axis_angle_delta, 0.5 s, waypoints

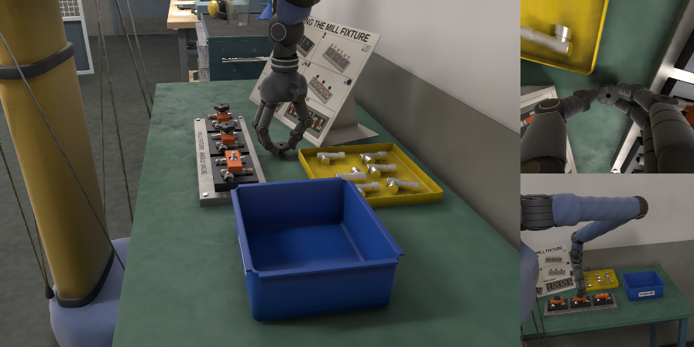R 557 -312 31, 0 0 -100, -94 -33 0, 28, tips 0 -26 176, 15 25 177, -15 24 178. Base. Camera 485 -1256 456, 2 88 -47, 100 -2 0

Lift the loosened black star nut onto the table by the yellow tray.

position: 0.1 0.0 -0.5; rotation: 0.20 -0.07 -0.98 0.4; gripper: 1.4; thumb: 0.0 1.8 -0.7; index: 0.0 -1.2 -0.4; middle: 0.0 -1.2 -0.4
base: 0.0 0.0 0.0
